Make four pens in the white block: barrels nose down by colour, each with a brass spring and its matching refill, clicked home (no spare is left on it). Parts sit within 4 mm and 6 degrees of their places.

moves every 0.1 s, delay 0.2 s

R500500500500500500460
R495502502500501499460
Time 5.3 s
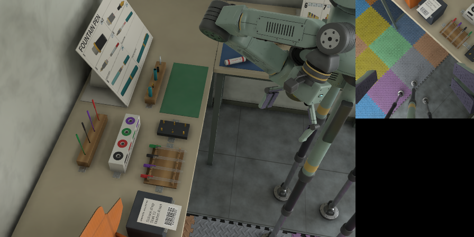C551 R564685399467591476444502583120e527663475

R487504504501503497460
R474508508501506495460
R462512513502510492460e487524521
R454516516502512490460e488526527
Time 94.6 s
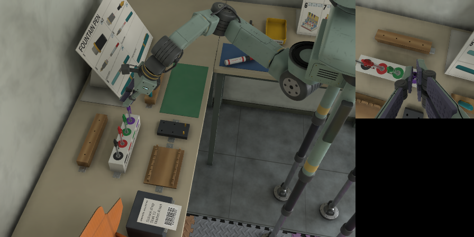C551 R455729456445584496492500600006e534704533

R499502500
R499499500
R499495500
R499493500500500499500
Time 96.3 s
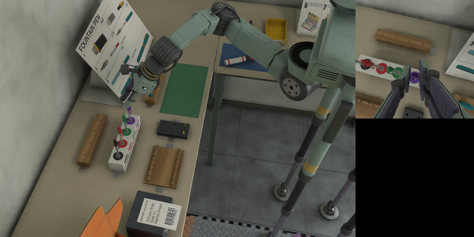C551 R455729456446584496492499600014e534703532

R521466501
R531468502
R538474503
R539478503
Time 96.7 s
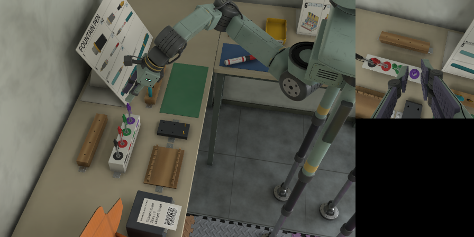C551 R460718457446584496492500600026e536697533

R536480503
R526486502e508496506
R516492501
R507497501
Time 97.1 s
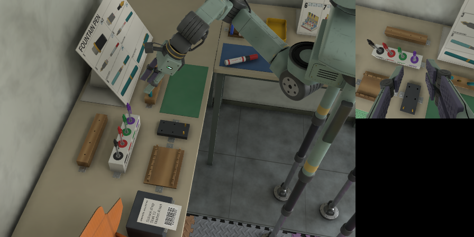C551 R476708458446584496492500600040e543692537

hold
hold
hold
hold
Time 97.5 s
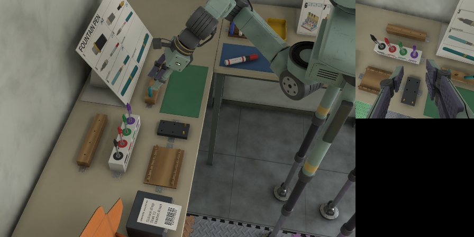C551 R480706459446584496492500600040e544691538

hold
hold
hold
hold
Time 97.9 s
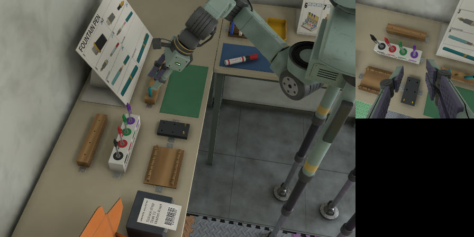C551 R480706459446584496492499600040e544691538

hold
hold
hold
hold
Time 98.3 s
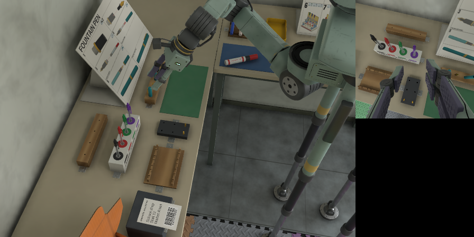C551 R480706459446584496492499600040e544691538

done
